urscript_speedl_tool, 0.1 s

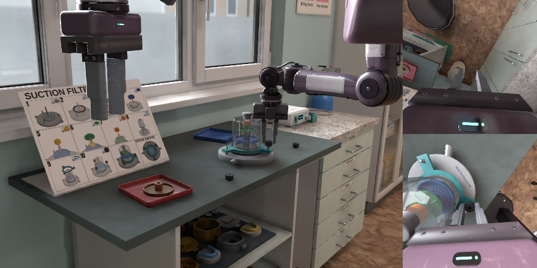R 228 358 1322, 0 100 -1, 99 0 -15, 23. L -122 103 533, 0 100 0, -37 0 -93, 30. Base. Camera 438, 0 25 97, 100 -1 0

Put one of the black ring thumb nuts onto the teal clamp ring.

speedl(in_tool([-0.002, 0.006, 0.033, 0.00, 0.00, 0.00]), a=5) # right
rq_move(228) # right
speedl(in_tool([0.000, 0.000, 0.000, 0.00, 0.00, 0.00]), a=5) # left
rq_move(185) # left
set_base([0.000, 0.000, 0.00])
